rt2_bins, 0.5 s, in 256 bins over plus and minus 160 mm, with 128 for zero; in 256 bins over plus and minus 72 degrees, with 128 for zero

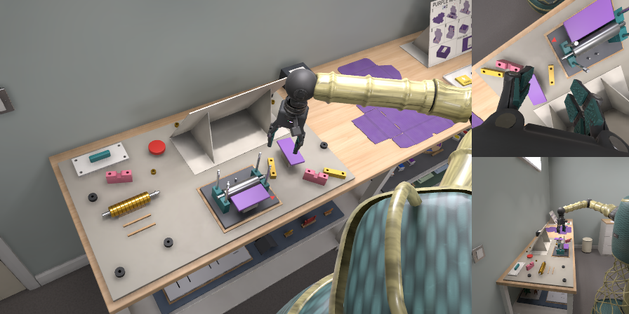R 574 -445 206, 0 1 -100, 83 56 0, 70. Base. Camera 130 248 1097, 43 -46 -78, -65 -76 10

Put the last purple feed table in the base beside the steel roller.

0 139 83 106 128 128 163 97 128 128 128
